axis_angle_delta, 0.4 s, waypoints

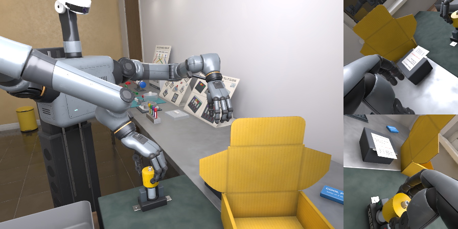R 495 -88 109, 0 0 -100, 97 25 0, 39, tips 16 20 123, 26 76 125, 6 76 125, -15 71 121. L 542 249 201, -1 0 -100, -76 65 0, 60, tips 16 -8 124, 27 -85 125, 6 -85 124, -16 -85 121. Base. Camera 938 -558 496, -57 76 -30, 81 59 -4

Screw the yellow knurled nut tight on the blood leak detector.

right position: 0.2 -0.1 0.1; rotation: -0.01 -0.01 -1.00 43.9; gripper: 2.4; thumb: 0.3 2.6 -0.7; index: -0.1 -1.8 -0.4; middle: 0.0 -1.1 -0.3; ring: 0.0 -0.3 0.0
left position: 0.0 0.1 0.0; gripper: 6.0; thumb: 0.0 0.0 0.0; index: 0.0 0.0 0.0; middle: 0.0 0.0 0.0; ring: 0.0 0.1 0.0
base: 0.0 0.0 0.0
